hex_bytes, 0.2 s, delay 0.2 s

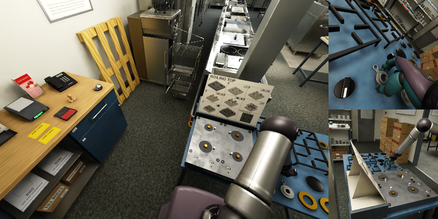R 718 871 250, 0 100 0, 100 0 -1, 40, tips 15 18 124, 24 73 126, 6 74 125, -10 40 66, -22 39 59. Base. Camera 886, 0 75 66, 100 0 0

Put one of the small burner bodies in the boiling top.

80B7FF70C8037FD7E5C4980D8117FE8037E580080B7DB7F38008017EA8018047EF800800800
